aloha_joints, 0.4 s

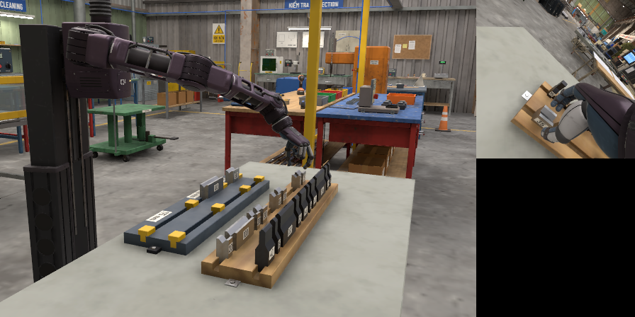R joints 80 2 -111 42 61 -54 76, 669 -22 87, -3 0 -100, 96 -28 -3, 39, tips 13 14 104, 20 65 106, 5 65 106, -8 34 55, -18 32 50. Torso joints 776. Base. Camera 626 -1378 404, -10 97 -22, 99 11 2
[1.391, 0.031, -1.938, 0.741, 1.070, -0.939, 1.330, 0.48, 0.013, 0.014, 0.104, 0.020, 0.065, 0.106, 0.005, 0.065, 0.106, -0.008, 0.034, 0.055, -0.018, 0.032, 0.050, 0.776, 0.000, 0.000, 0.000]

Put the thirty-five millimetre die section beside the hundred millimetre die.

[1.367, -0.005, -1.926, 0.637, 1.079, -0.902, 1.276, 0.48, 0.013, 0.014, 0.104, 0.021, 0.066, 0.105, 0.005, 0.065, 0.106, -0.008, 0.034, 0.054, -0.017, 0.032, 0.049, 0.776, 0.000, 0.000, 0.001]
